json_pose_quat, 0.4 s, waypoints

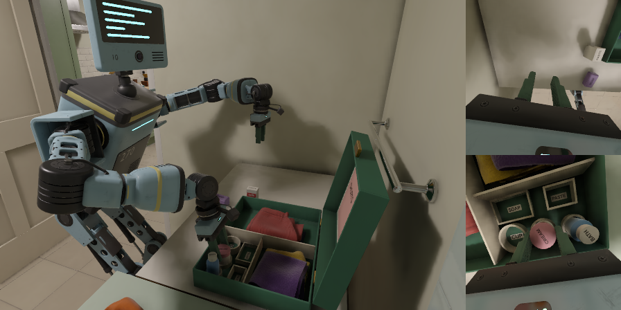R 549 -342 851, 25 -4 -97, -20 -98 -2, 44. L 614 193 1024, 0 0 -100, -35 -94 0, 31. Base. Camera 689 -949 1389, -16 92 -36, 99 17 0
{"right": {"position": [0.549, -0.342, 0.851], "rotation": [0.005, 0.987, -0.100, 0.128], "gripper": 0.044}, "left": {"position": [0.614, 0.193, 1.024], "rotation": [0.001, 0.984, -0.179, 0.002], "gripper": 0.031}, "base": [0.000, 0.000, 0.000]}

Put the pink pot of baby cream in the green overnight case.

{"right": {"position": [0.548, -0.342, 0.843], "gripper": 0.042}}
